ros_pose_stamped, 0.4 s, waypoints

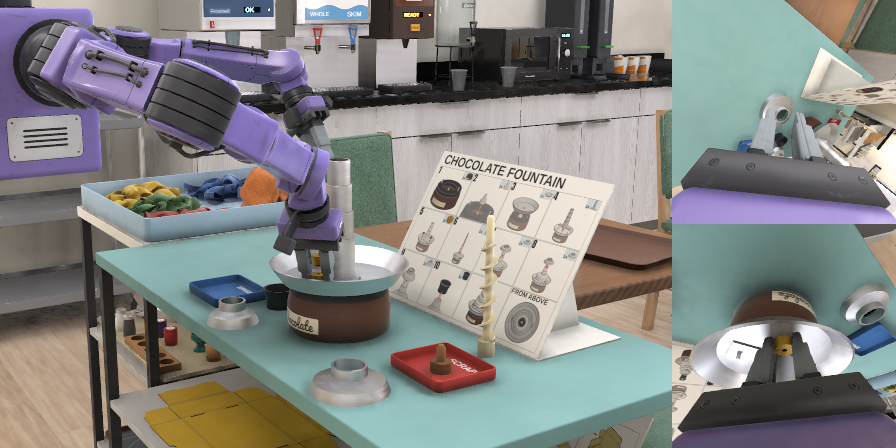R 437 -286 110, 30 29 -91, -70 71 0, 25. L 684 111 229, 9 -53 -84, 15 -83 54, 26. Base. Camera -310 -1543 537, 51 83 -23, 85 -53 0
right_pose: {position: {x: 0.4371, y: -0.2861, z: 0.1097}, orientation: {x: -0.370, y: 0.904, z: 0.081, w: 0.199}}
right_gripper: {position: 0.0252}
left_pose: {position: {x: 0.6842, y: 0.1108, z: 0.2290}, orientation: {x: 0.956, y: 0.086, z: 0.023, w: 0.280}}
left_gripper: {position: 0.0257}
base: {forward: 0.0000, left: 0.0000, turn_left: 0.000}

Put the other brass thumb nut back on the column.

right_pose: {position: {x: 0.4373, y: -0.2865, z: 0.1194}, orientation: {x: -0.374, y: 0.903, z: 0.081, w: 0.197}}
right_gripper: {position: 0.0152}
left_pose: {position: {x: 0.6842, y: 0.1110, z: 0.2289}, orientation: {x: 0.956, y: 0.086, z: 0.023, w: 0.280}}
